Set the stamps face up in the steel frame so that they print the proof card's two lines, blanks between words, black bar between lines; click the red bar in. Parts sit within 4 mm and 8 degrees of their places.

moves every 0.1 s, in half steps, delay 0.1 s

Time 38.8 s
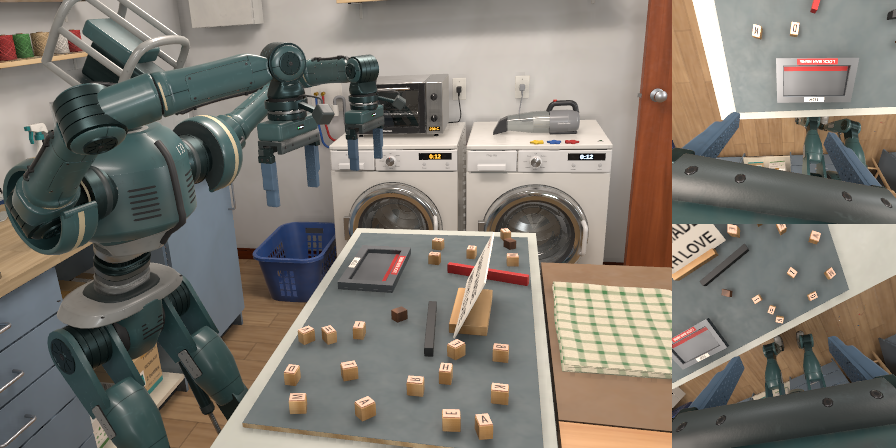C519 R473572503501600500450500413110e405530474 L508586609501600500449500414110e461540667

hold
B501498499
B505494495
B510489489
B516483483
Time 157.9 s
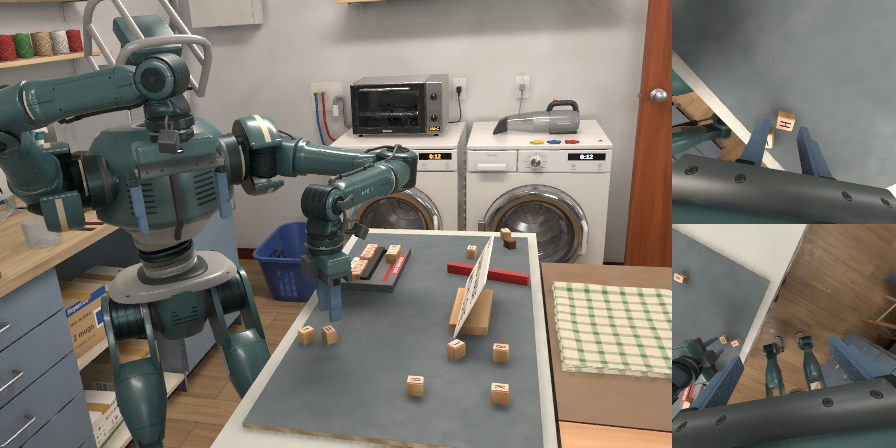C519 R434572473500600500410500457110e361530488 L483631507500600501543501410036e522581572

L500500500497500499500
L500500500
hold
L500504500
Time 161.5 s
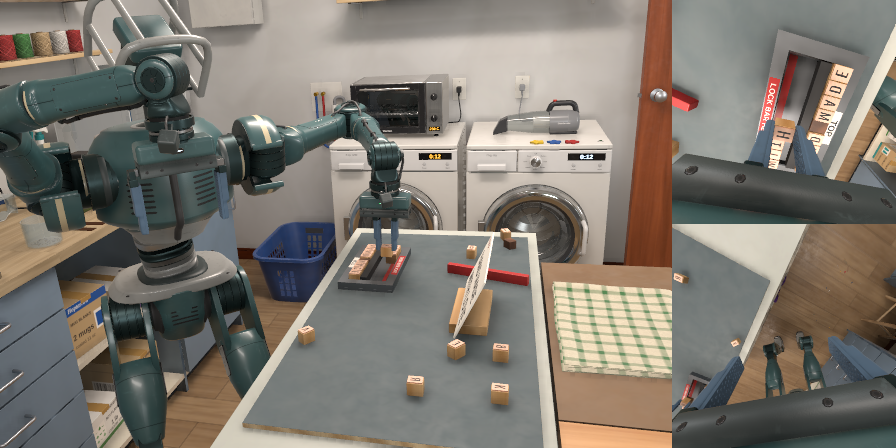C519 R434572473500600500410500457110e361530488 L517631583500600500404500529025e501568657

hold
hold
L502506510500502500500
L505514519
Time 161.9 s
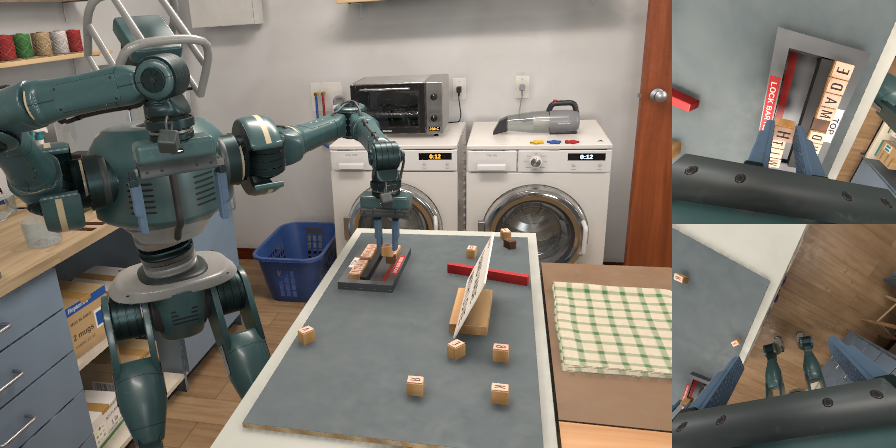C519 R434572473500600500410500457110e361530488 L517631583500600500404500530025e501568657

L505522519500502500500
L502528510
L501530504
L501526504
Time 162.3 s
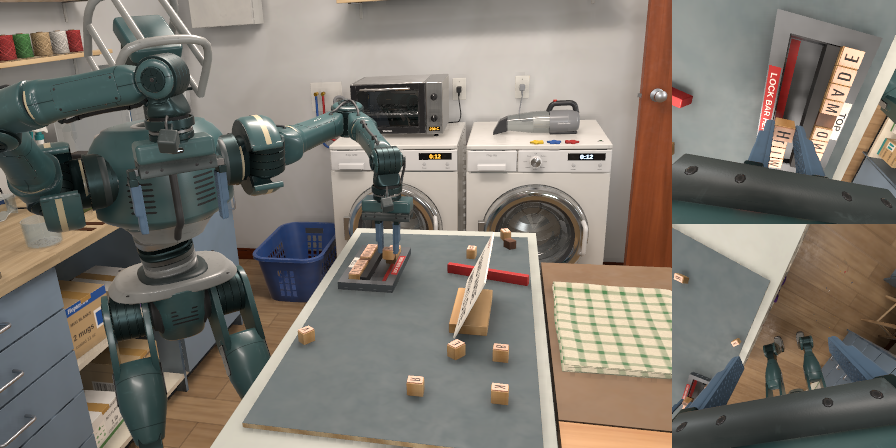C519 R434572473501600500410500457110e361530488 L518635586500600500405500531025e499567658

L501516504
L503508503e499504503
L503504503e497510503
L501502502500500500510e498504501
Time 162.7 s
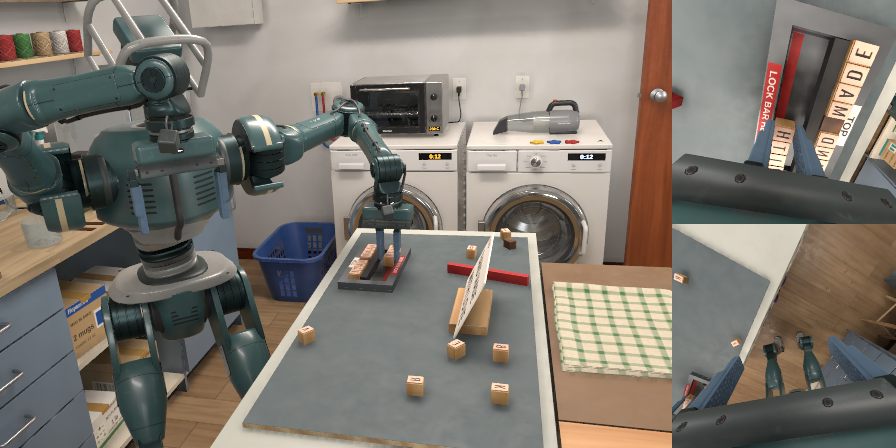C519 R434572473501600500410500457110e361530488 L518639587500600500405500531025e499567658

L500500500500500500506
hold
hold
L500496500
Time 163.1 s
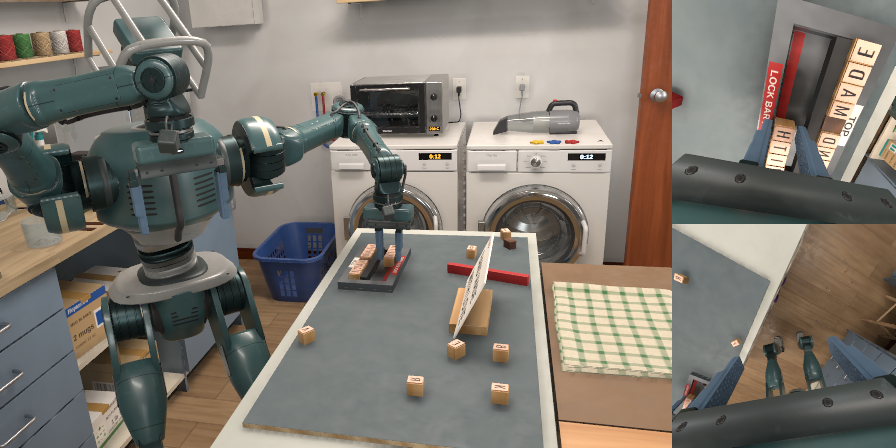C519 R434572473501600500410500457110e361530488 L518639587500600500405500531031e499568658

L500478500
L503462501
L510466503500504500500
L524480506500508500505
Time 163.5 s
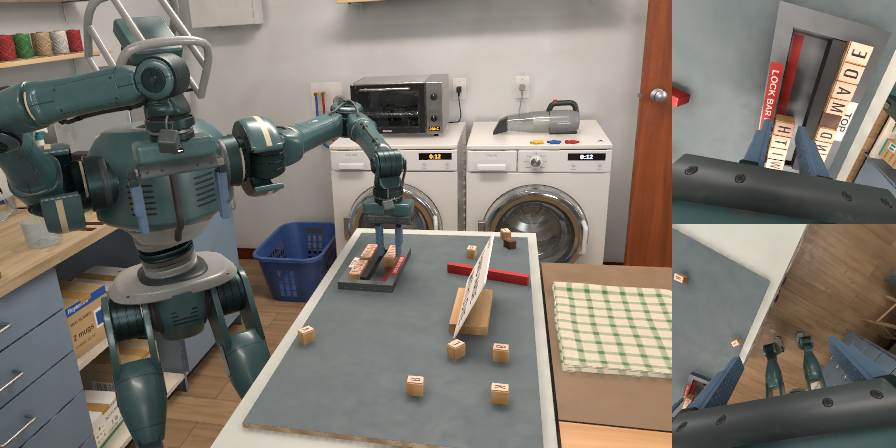C519 R434572473500600500410500457110e361530488 L519635587500600500405500531031e498567659

L547486510500516500500
L568486517500524500500e506506498
L590486524500530500500e514508491
L604490527500536500500e522510483
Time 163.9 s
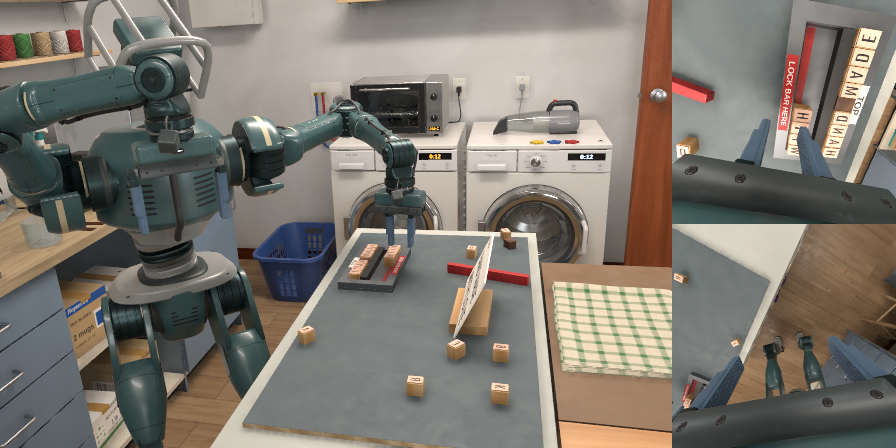C519 R434572473501600500410500457110e361530488 L527631590500600500409500541036e498568659

L612492530499538498500
L614496530499540498500
L616498531501540497500
L614502530501538497500
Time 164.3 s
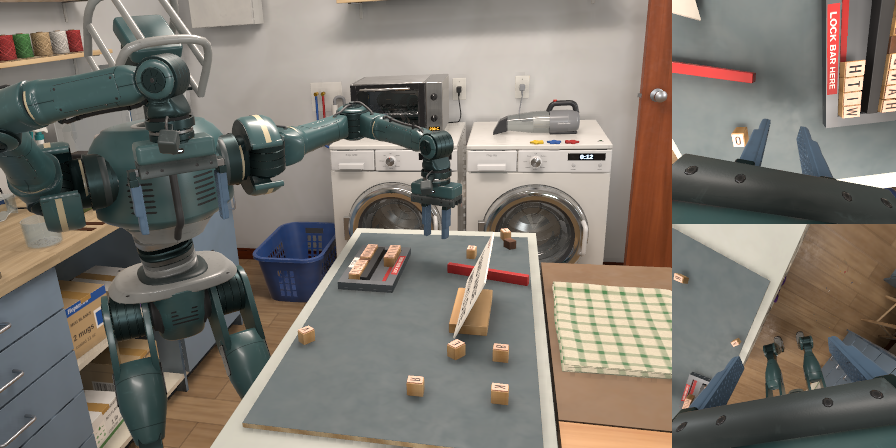C519 R434572473500600500410500457110e361530488 L550629595499600499423500564036e503569654

L614506530501538497500
L614510530501540497500
L611514529501538497500
L604514527501536497500
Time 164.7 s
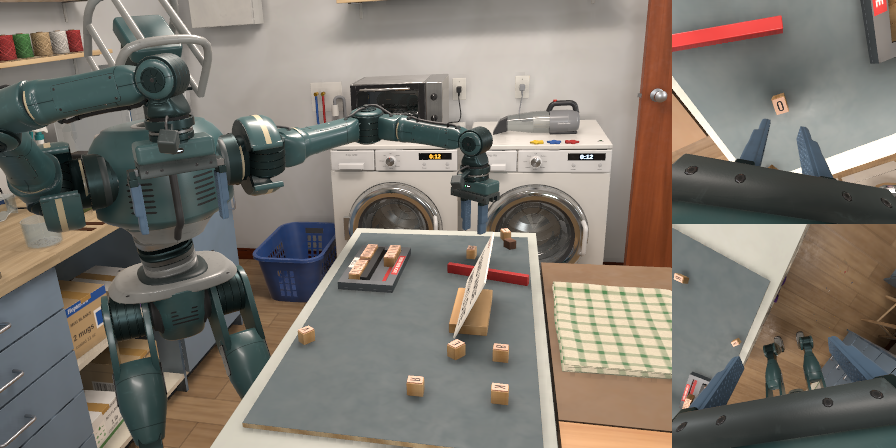C519 R434572473501600500410500457110e361530488 L573630601499600500443500582036e512571645

L588512523501530497500
L567510518501522497500
L540508510501514497500
L521504505
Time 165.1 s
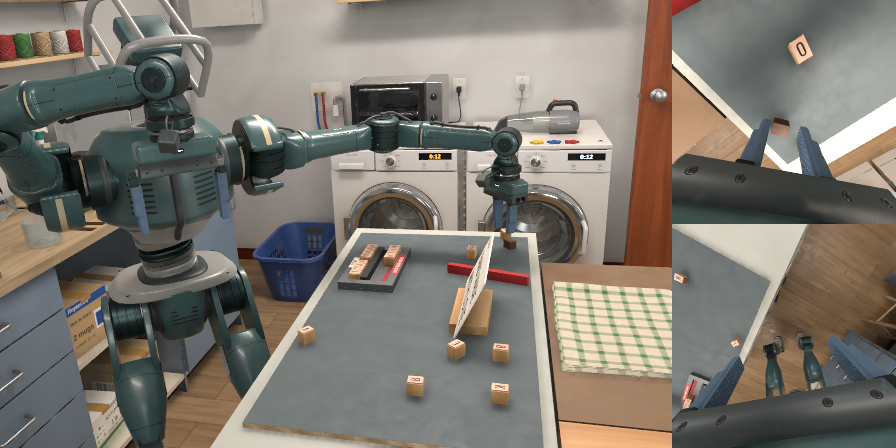C519 R434572473501600500410500457110e361530488 L591633606499600500462500593036e520574630

hold
L503500501
L500500500500502500500
hold
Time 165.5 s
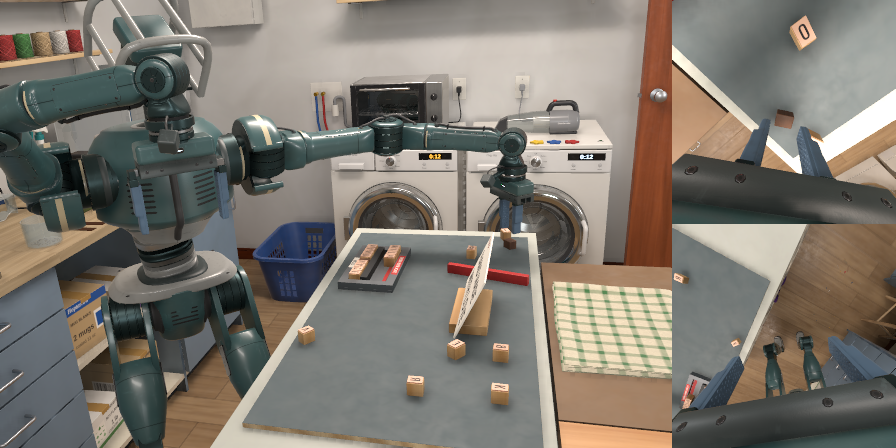C519 R434572473501600500410500457110e361530488 L594633606500600500465500594036e522574628

L500500500500500500500
L500502500
L500514500500496500500
L500526500500496500500
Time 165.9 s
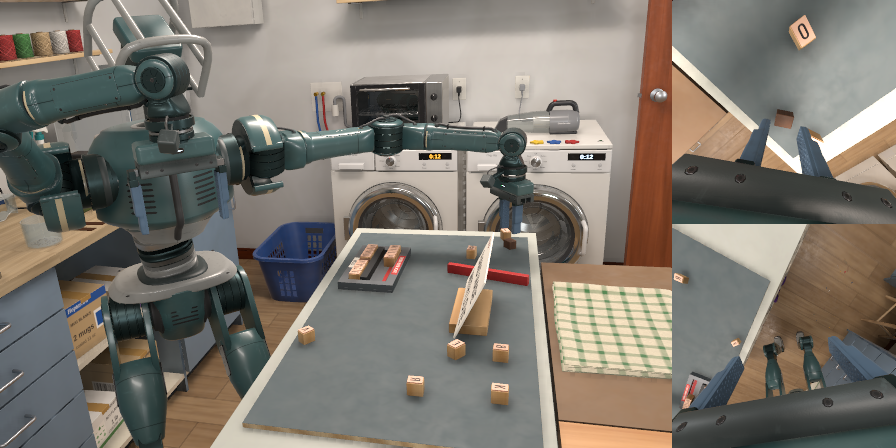C519 R434572473501600500410500457110e361530488 L594633606500600500465500594036e522574628

L500532500500496500500
L500532500
L500522500
L500512500500500500483
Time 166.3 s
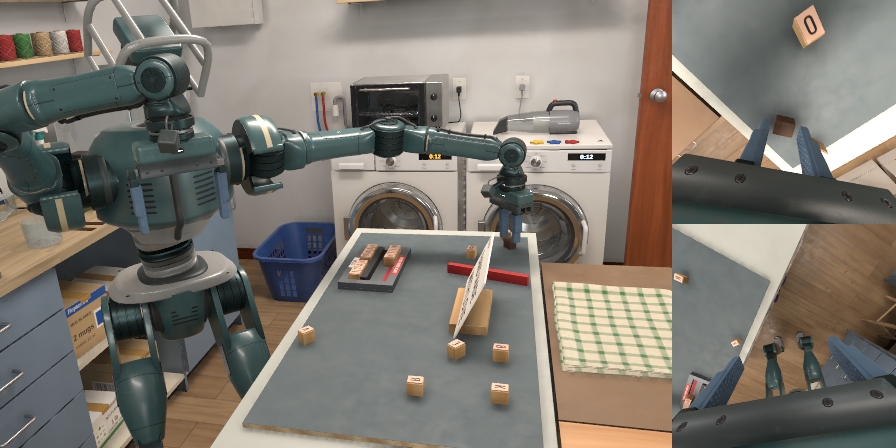C519 R434572473500600500410500457110e361530488 L594640606500600500463500593036e522575627

hold
hold
hold
L500496500
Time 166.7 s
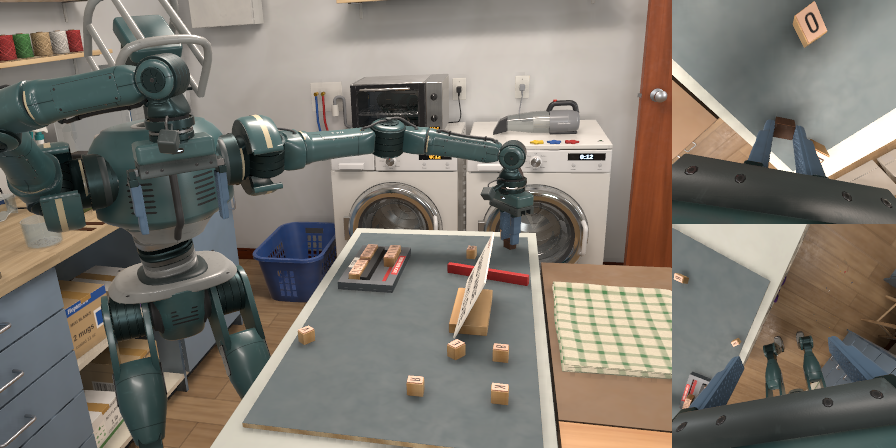C519 R434572473500600500410500457110e361530488 L594641606500600500463500593025e522575626

L500476500500500500493
L497454499500500500504
L488450496500496500500
L475458490500492500500
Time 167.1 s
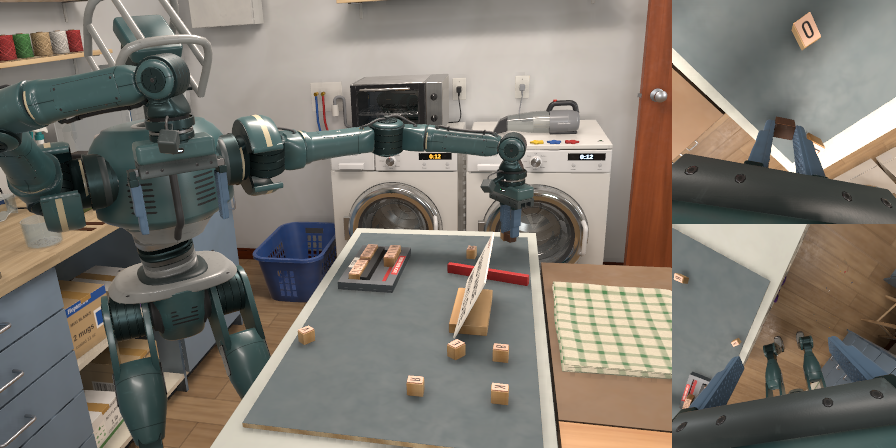C519 R434572473500600500410500457110e361530488 L593635606500600500462500593025e522575627

L452470482500484500500
L430478473500478500500e468492563
L406484465499470503500e461494566
L389488461499464503500e459496562
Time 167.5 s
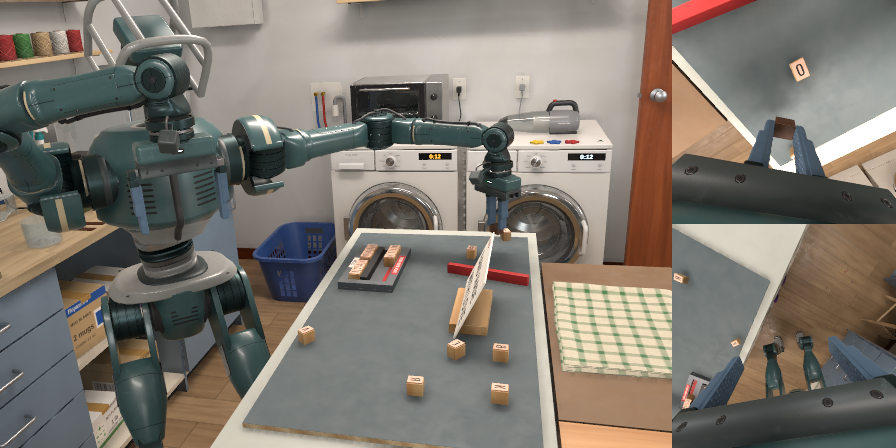C519 R434572473500600500410500457110e361530488 L582628602501600500451500587025e517572637

L382492459499462503500
L379496456499462503500
L381500455499462503500
L380502453499460503500
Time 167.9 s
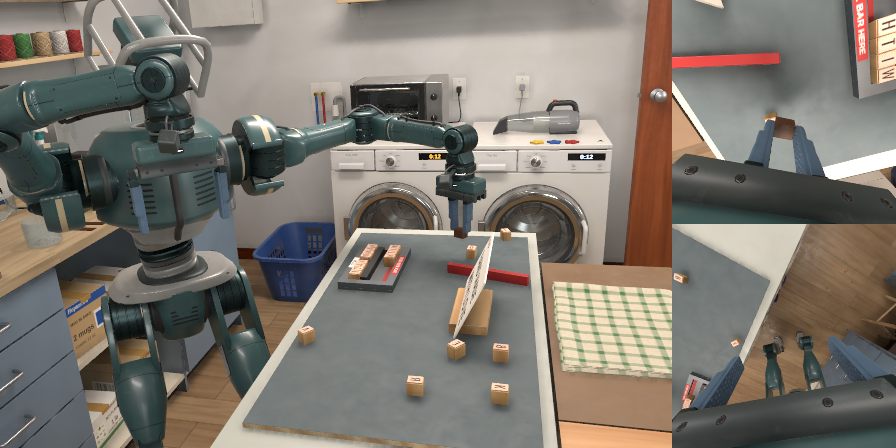C519 R434572473500600500410500457110e361530488 L558627594501600500430500571025e508571649

L381506455499460503500
L381510457499462503500e487500511
L384514458501462502500e494504507
L393516461499464503500e500504500
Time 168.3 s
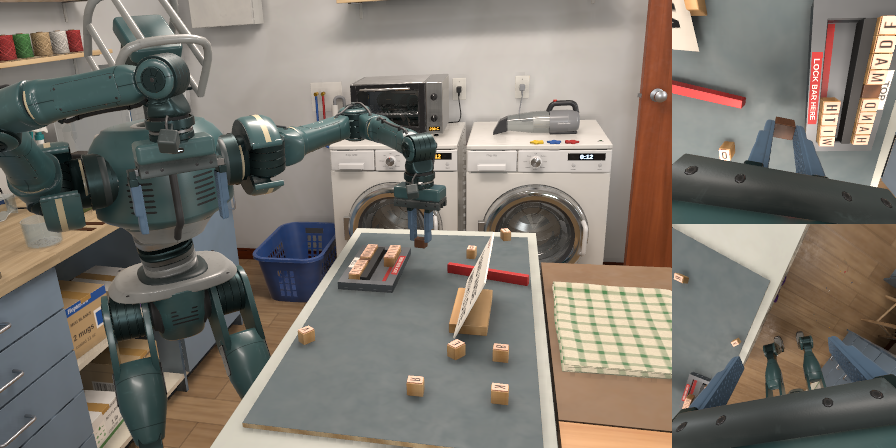C519 R434572473500600500410500457110e361530488 L534628585501600500413501549025e504569654

L409516468499470503500
L433510474499478503500
L460508485501488502500
L479504491501494502500
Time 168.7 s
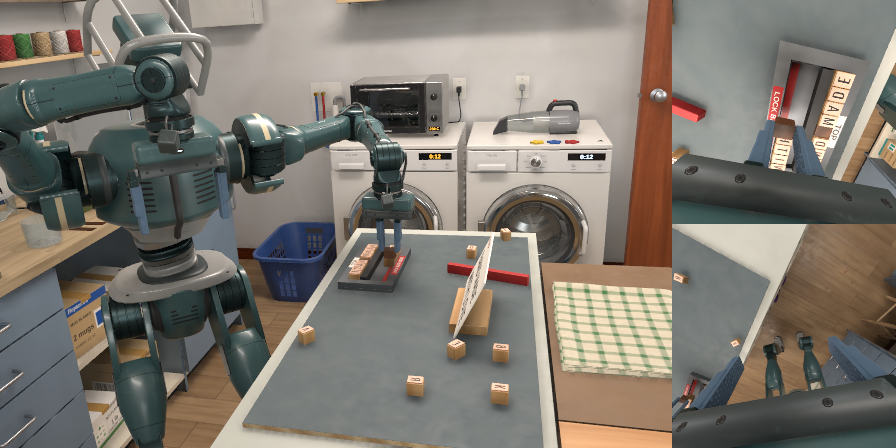C519 R434572473500600500410500457110e361529488 L517631579500600500405500531025e504570654

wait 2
L500500500
hold
L501500502
L504506511
L507514519502500499500
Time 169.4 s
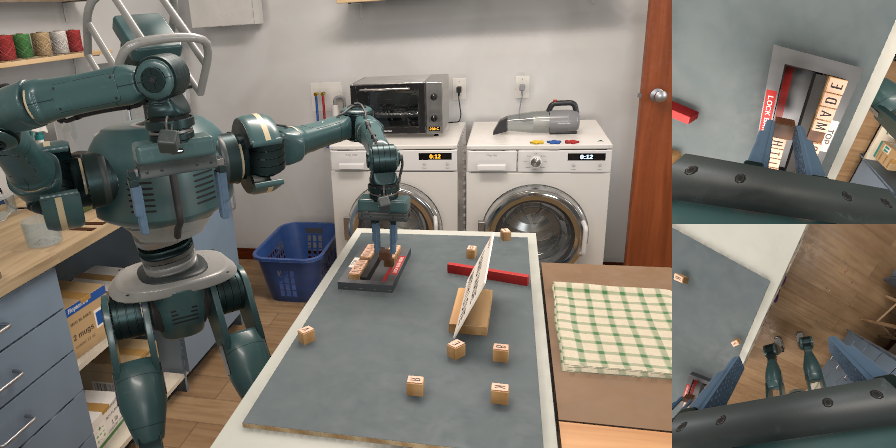C519 R434572473500600500410500457110e361529488 L515631579500600500405500530025e505569653

L507522519
L504528511
L502528506
L501526504
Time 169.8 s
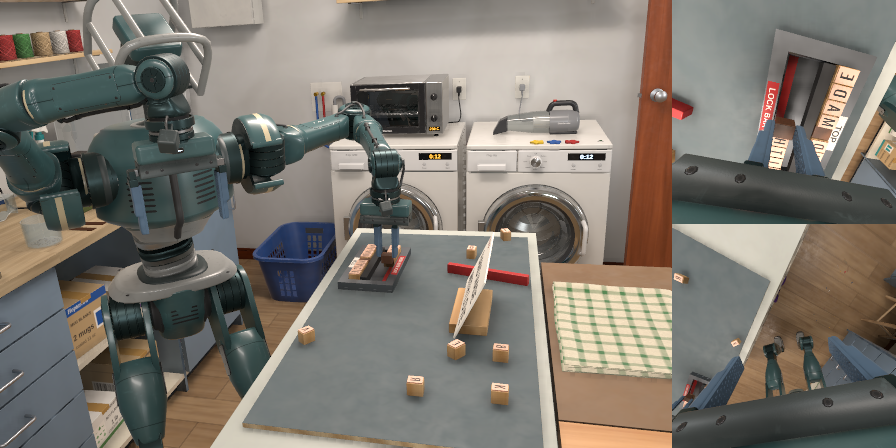C519 R434572473501600500410500457110e361529488 L517635582500600501405500530025e503569655

L501516504
L501508504
hold
L501502502500500500510
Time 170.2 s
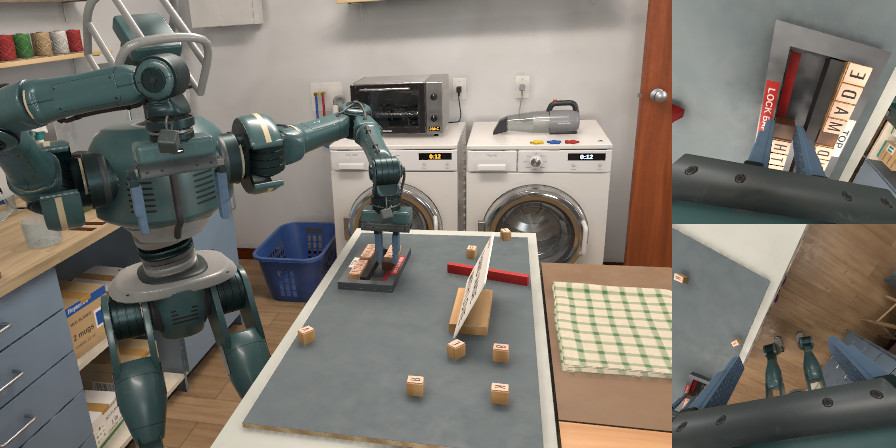C519 R434572473501600500410500457110e361529488 L517639583500600501405500530025e503568655

L500502500500500500506
hold
hold
L500496500
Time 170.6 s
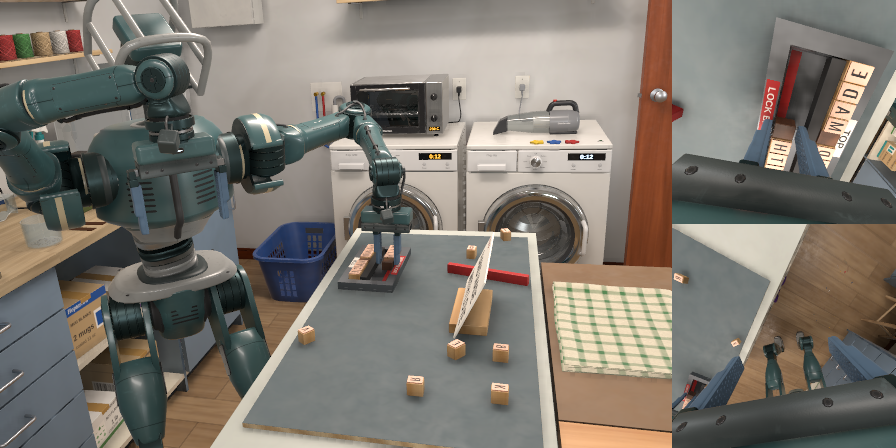C519 R434572473500600500410500457110e361529488 L517639583500600501405500530031e503568655

L500478500
L503460501e491506510
L512466504500492500500
L526480512500482500505
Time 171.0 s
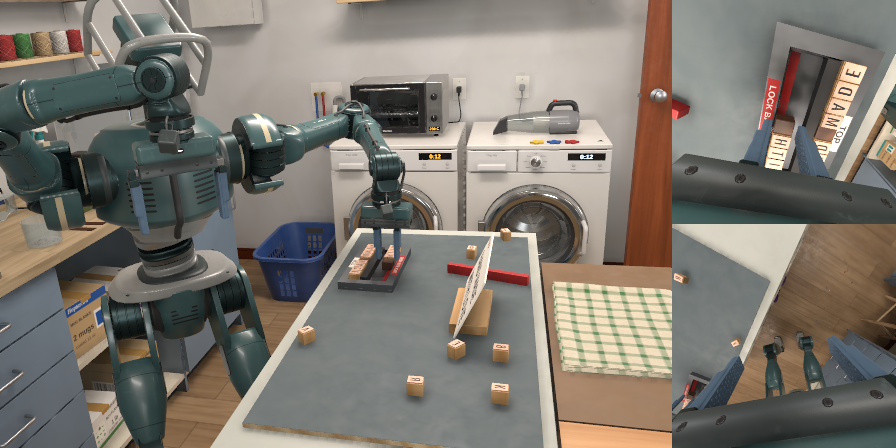C519 R434572473500600500410500457110e361530488 L517635583500600501405500530031e502568655

L549486522500466500500
L571484535500450500500
L595484548500434500500e489502511
L608486555502424499500e500506500
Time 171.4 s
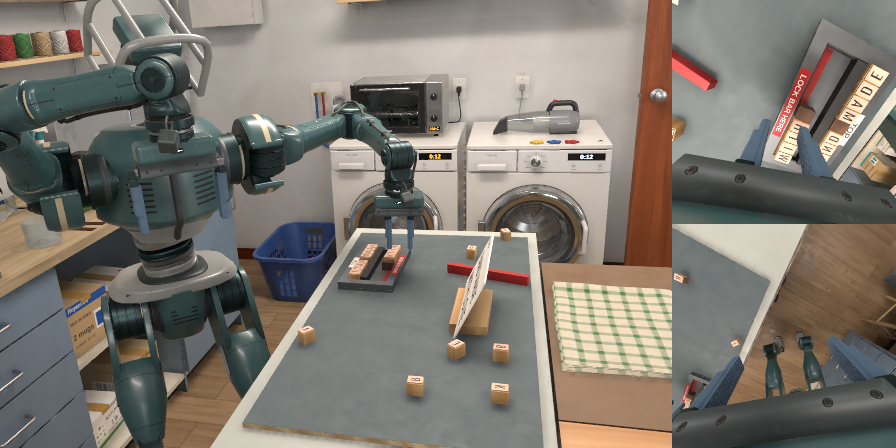C519 R434572473501600500410500457110e361530488 L527631587500600500400500507036e500568657

L616488559501418497500e508504493
L618492558501416497500e518502485
L621496559501414497500e524500478
L620500557501416497500e535506468
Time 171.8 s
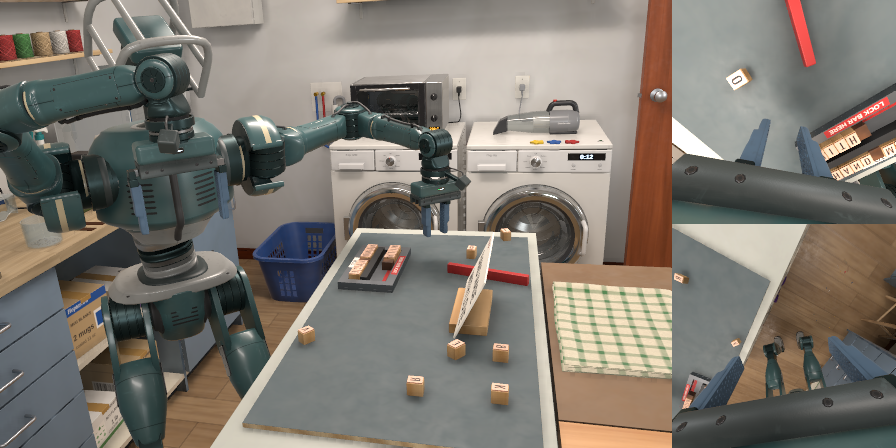C519 R434572473501600500410500457110e361530488 L550628599499600500412500452036e501569656

L618506558501418497500
L619508560501416497500
L613512556501422497500
L607512552503426497500
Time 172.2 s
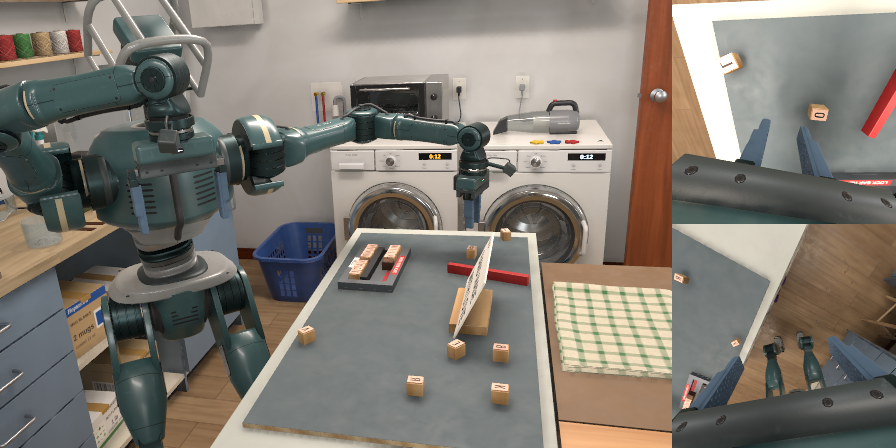C519 R434572473501600500410500457110e361530488 L574629611499600499456499410036e509570648

L589512543503438497500
L570508533503452497500
L545506522501470497500
L523504510501484497500
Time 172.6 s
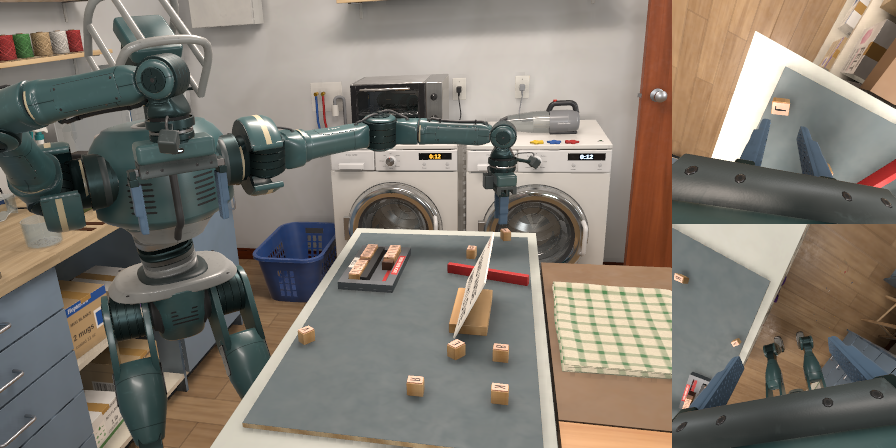C519 R434572473501600500410500457110e361530488 L593631620499600499500499400036e519573633

L510502503
hold
hold
hold
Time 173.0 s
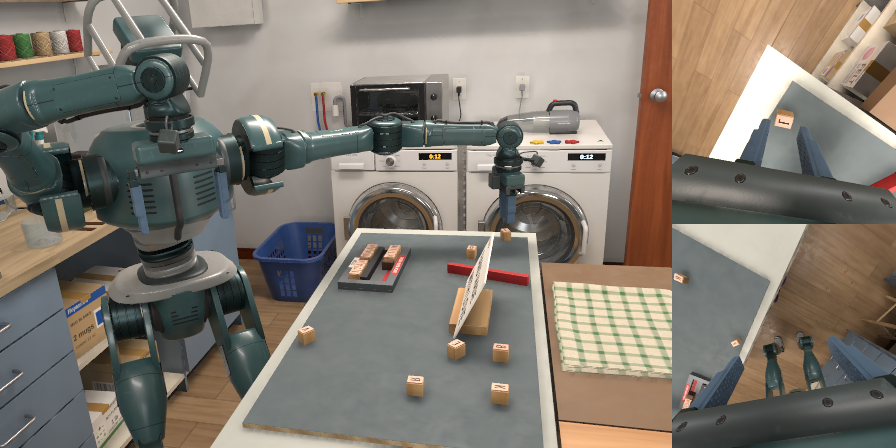C519 R434572473501600500410500457110e361530488 L596632621500600500507500400036e521574629

hold
L500520500500498500500
L498538501
L498544501
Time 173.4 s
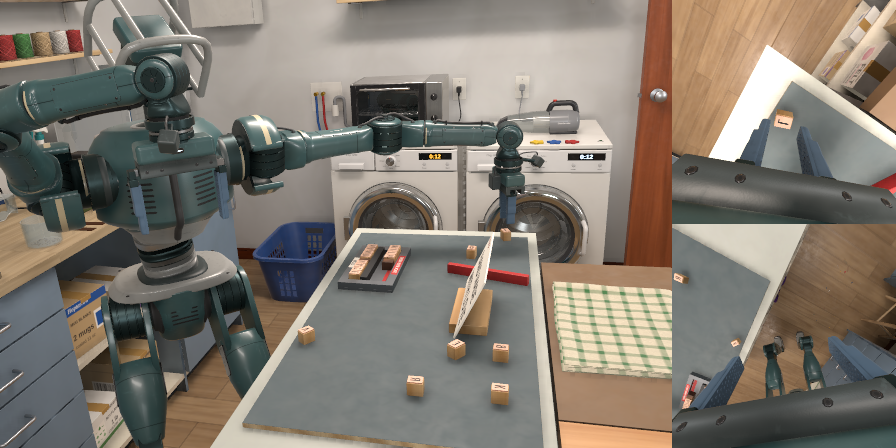C519 R434572473501600500410500457110e361530488 L596633621500600500507500400036e521574629

L500534500
L500520500
L500510500500500500483
hold
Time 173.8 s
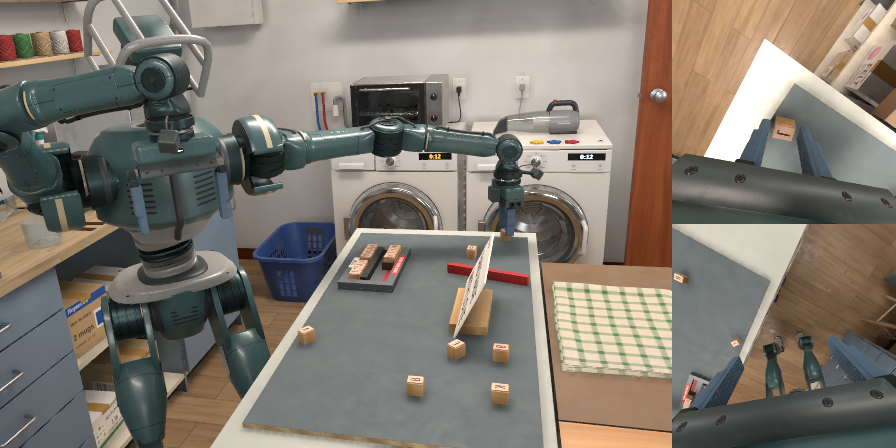C519 R434572473500600500410500457110e361530488 L596641621500600500508500400036e521575628

hold
hold
L500496500
L500474500
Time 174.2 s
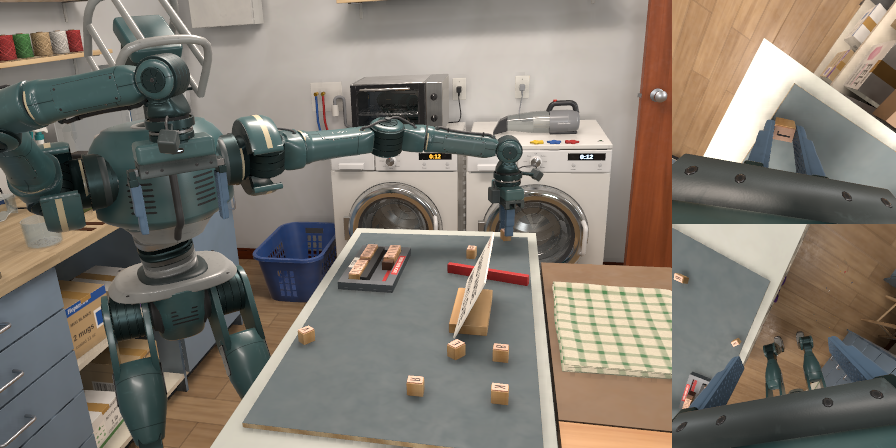C519 R434572473500600500410500457110e361530488 L596641621500600500508500400025e521575628

L499454498500500500493
L491450493500506500504
L477460485500516500500
L457472476501530502500
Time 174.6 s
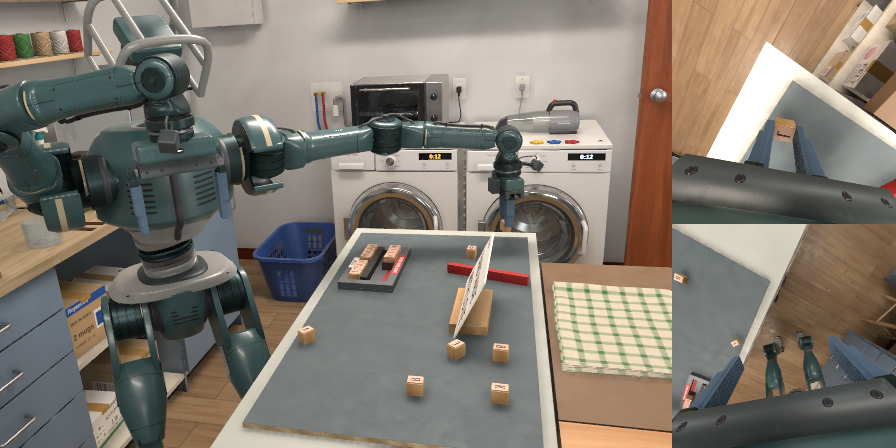C519 R434572473500600500410500457110e361530488 L595633620500600500506500400025e520574631

L436480462499544503500
L414484449499558503500e457492567
L401488441499566503500
L393492438499572503500
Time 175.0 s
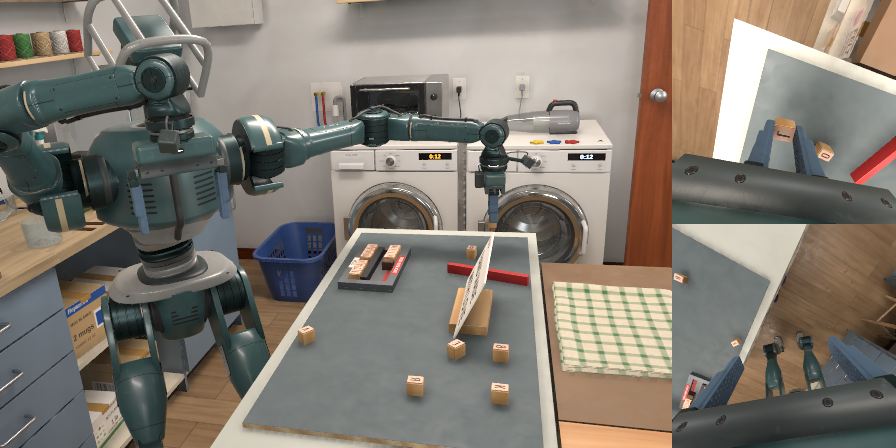C519 R434572473500600500410500457110e361530488 L583628614501600501477501403025e513571643

L392494436499574503500
L392496436499572503500
L392500436499572503500
L392504436499574503500e483500517
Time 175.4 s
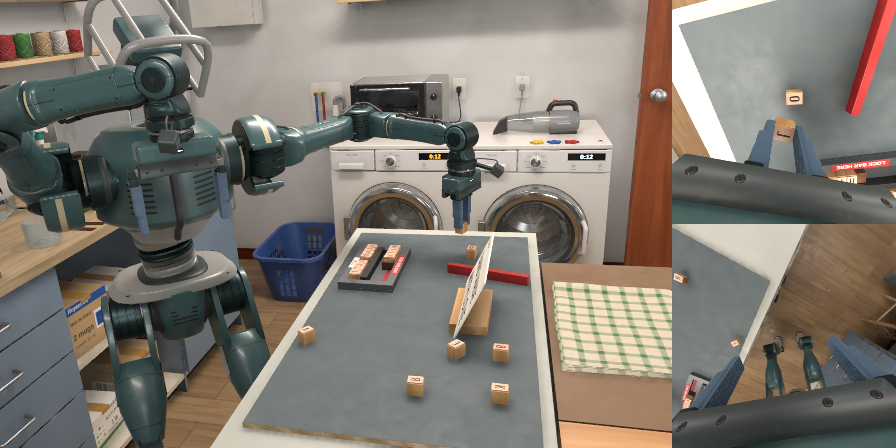C519 R434572473500600500410500457110e361530488 L561626601501600501432501427025e505569652

L392506436499574503500e492504507
L392508436500574504500e499506503
L392510436500572504500e508502493
L398512438499570503500e514502486
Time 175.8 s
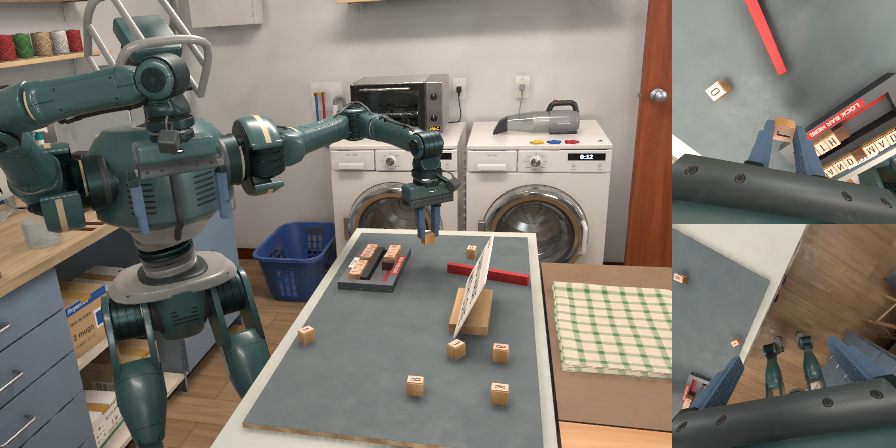C519 R434572473500600500410500457110e361530488 L539627588501600500404501471025e503569655

L403514442499568503500e521508481
L420512453499556503500e522506479
L439508463499542503500
L462506478499524503500
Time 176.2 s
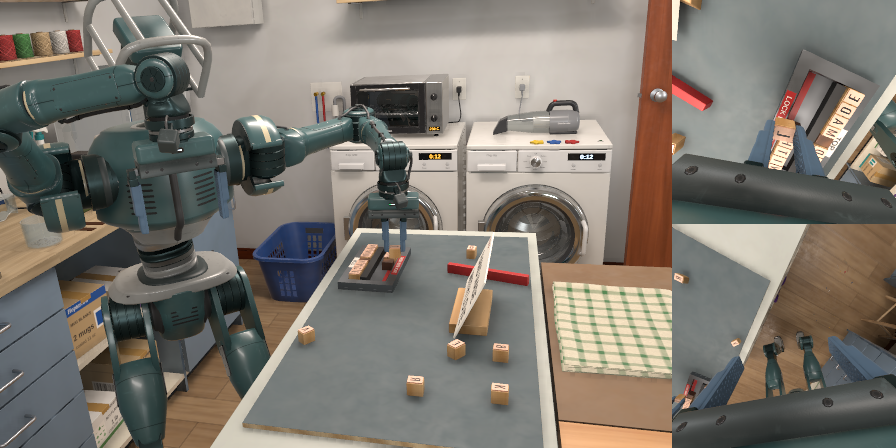C519 R434572473501600500410500457110e361530488 L519630577501600500402500518025e507570651

L481502490500512500500
hold
L499500498500502500500
hold
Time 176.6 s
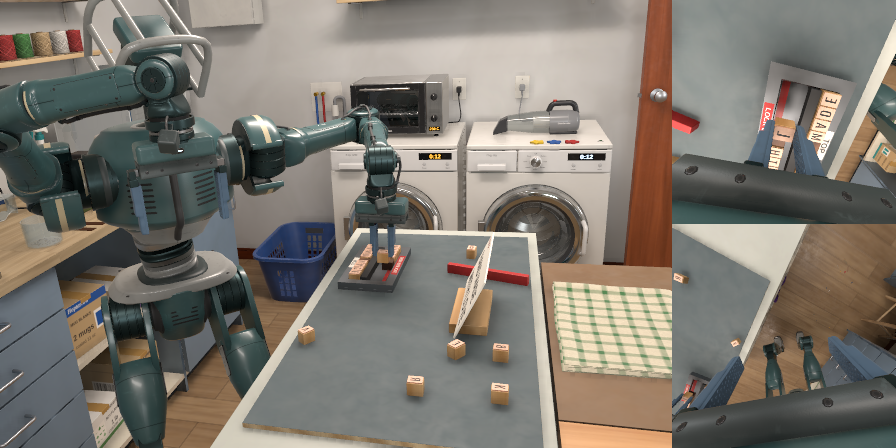C519 R434572473500600500410500457110e361530488 L514631574500600500404500530025e509570649

hold
L504508511
L507516519
L507524519
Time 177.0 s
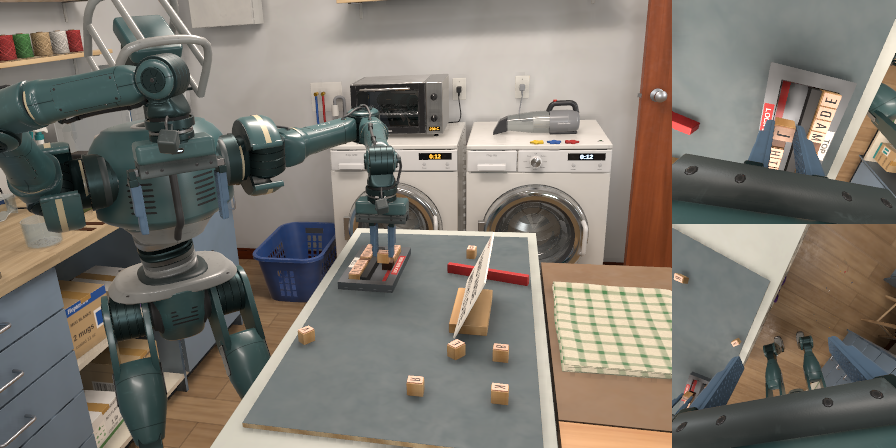C519 R434572473500600500410500457110e361530488 L514631574500600500405500530025e508570649

L504528511
L502530506
L501526502
L501516504
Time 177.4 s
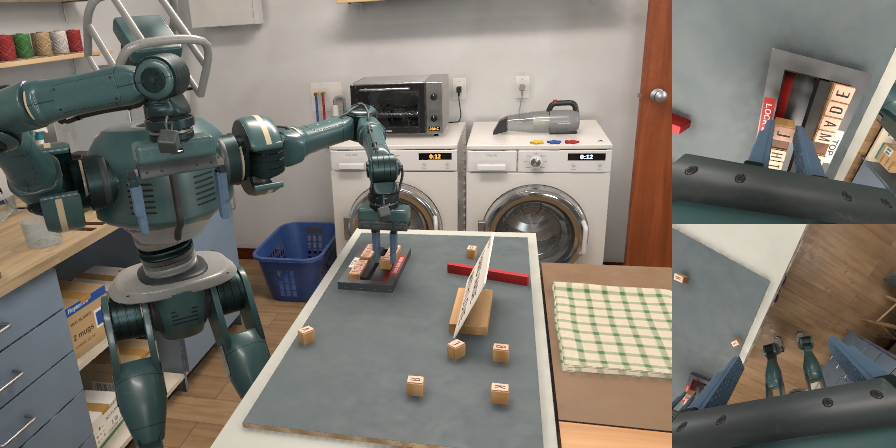C519 R434572473501600500410500457110e361530488 L515637577500600500405500530025e507569651

L501508504
L503504503
L503502501500500500510
L500502500500500500506
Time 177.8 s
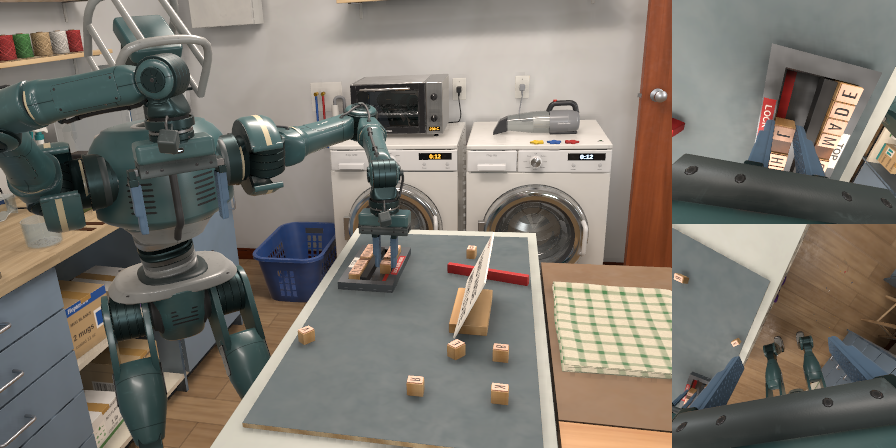C519 R434572473501600500410500457110e361530488 L516639578500600500405500530025e507569651

L500500500
hold
L500496500
L500478500
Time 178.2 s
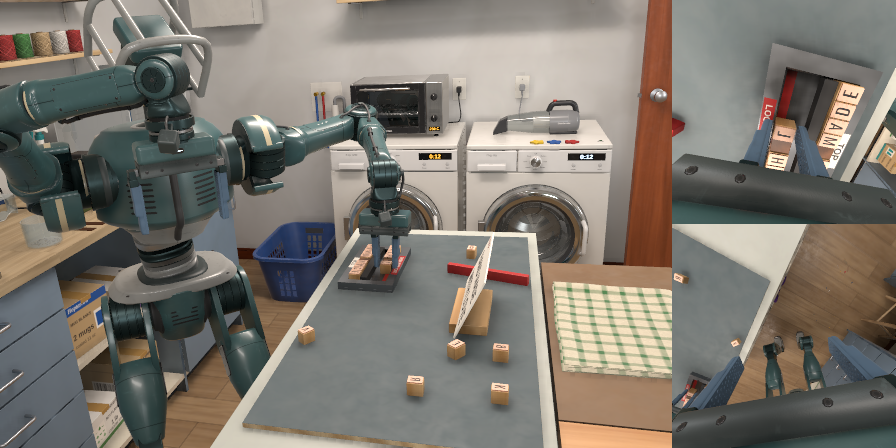C519 R434572473500600500410500457110e361530488 L516639578500600500405500530031e507569651

L502462499
L510464503500492500500e494506507
L524480508500480500505e494508507
L549486516500462500500
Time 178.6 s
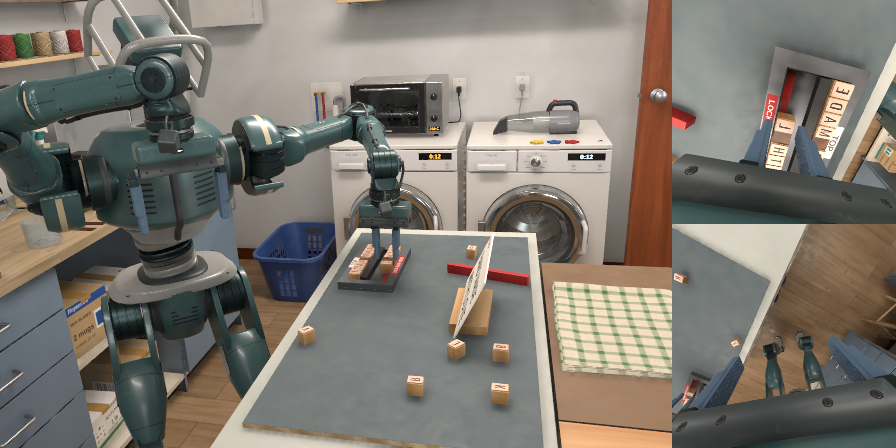C519 R434572473501600500410500457110e361530488 L516633578500600500404500528031e506569652

L571484523500446500500
L591484532500428500500
L608490536502416499500
L615496540502408499500e511504489
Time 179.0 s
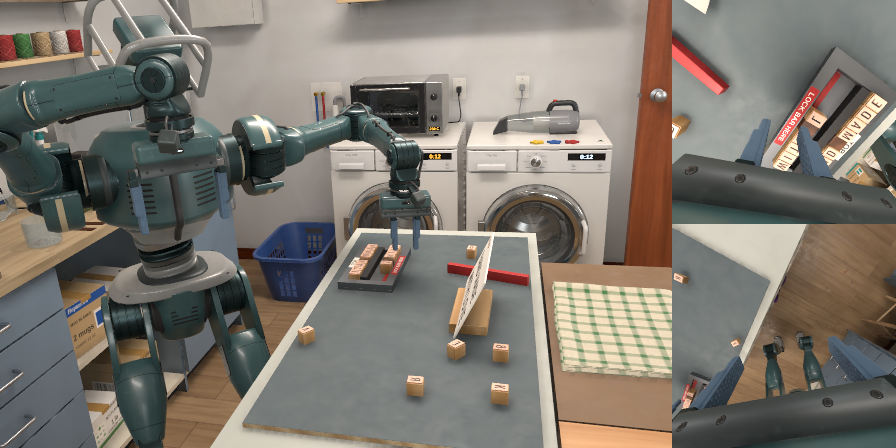C519 R434572473501600500410500457110e361530488 L530630582500600500400500491036e504569653

L615502538501408497500e517508483
L610506537501412497500e521506477
L605510535502418499500e525504471
L589512531502430499500e525508471
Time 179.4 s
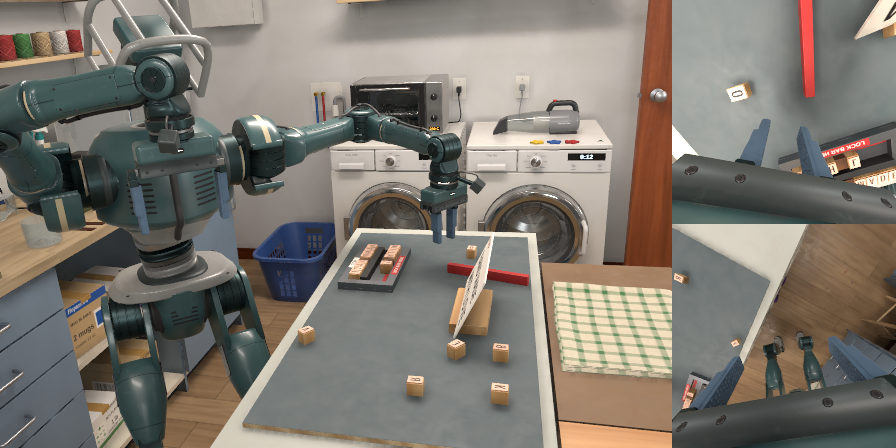C519 R434572473501600500410500457110e361530488 L553630590500600500426499433036e508570650

L566510522501448497500
L539506513501468497500
L519504506501484497500
L507502502
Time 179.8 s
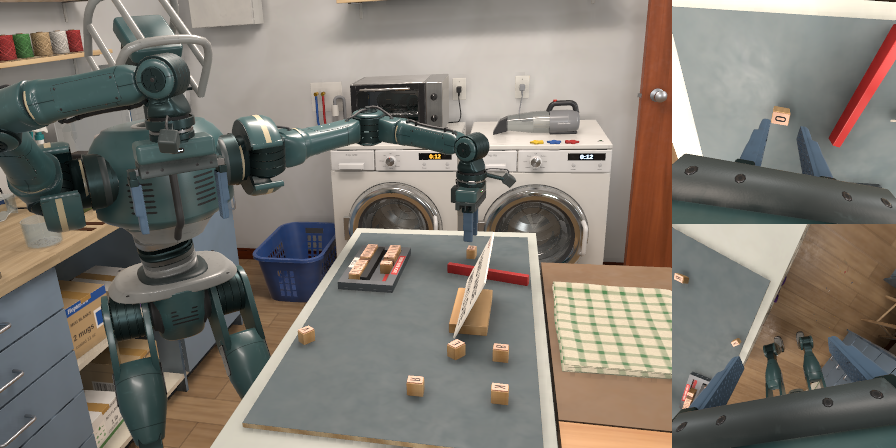C519 R434572473501600500410500457110e361530488 L568632595499600500458500409036e512571645

hold
hold
hold
L501518502500500500500
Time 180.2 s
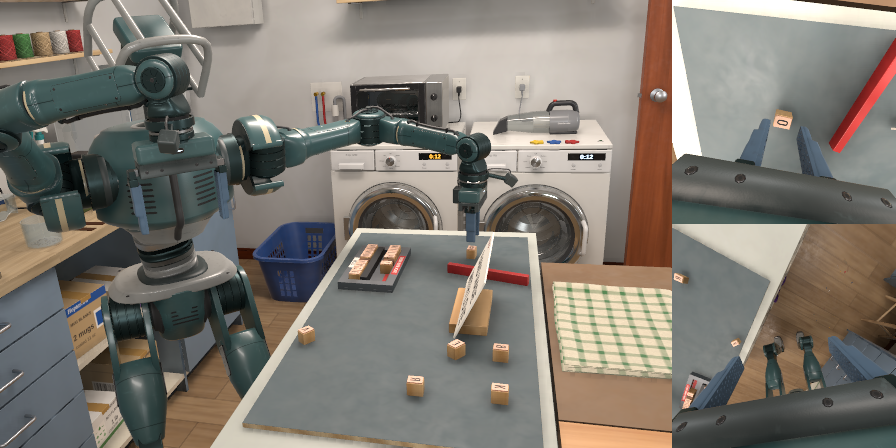C519 R434572473500600500410500457110e361530488 L569632595500600500461500408036e512571645

L500534504
L499538503
L498532501
L500520500
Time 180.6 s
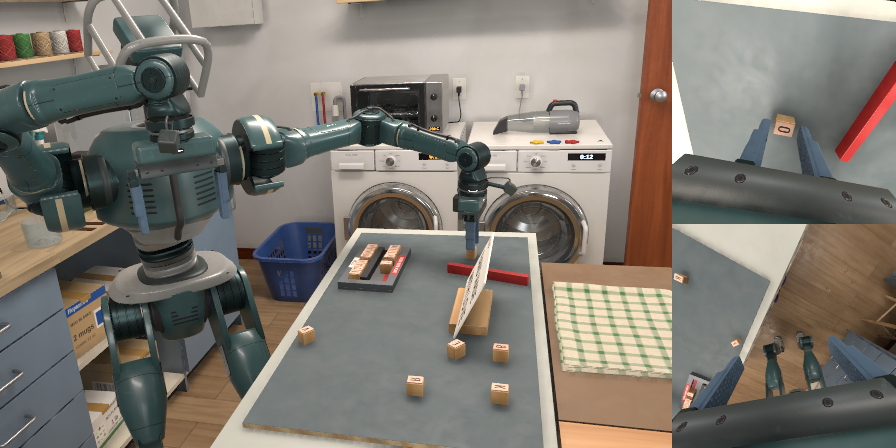C519 R434572473500600500410500457110e361530488 L569638596500600500461500408036e512571645

L500512500500500500483
L500504500
hold
hold
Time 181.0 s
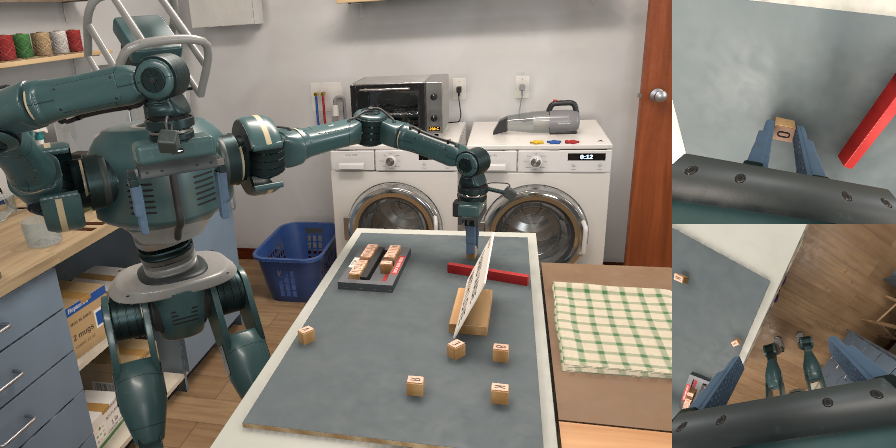C519 R434572473500600500410500457110e361530488 L569640596500600500461500408025e512571644

L500496500
L500474500500500500493
L497452499500500500504
L489448493500508500500
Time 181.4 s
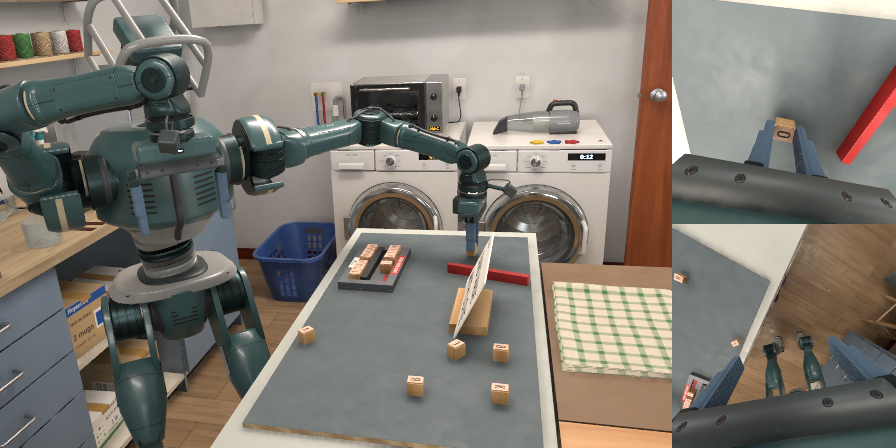C519 R434572473500600500410500457110e361530488 L569637596500600500461500408025e512571644

L475460486500518500500
L452470475501538502500
L426476464501556502500
L403484451499572503500e482502522
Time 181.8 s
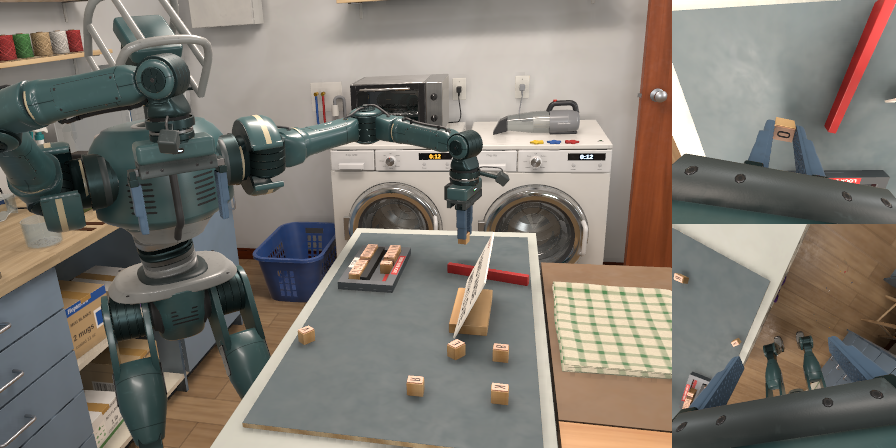C519 R434572473500600500410500457110e361530488 L561629592500600500443500418025e510570647

L387490444499584503500e487504516
L377498441499592503500e494504507
L377504441499592503500
L382510442499588503500
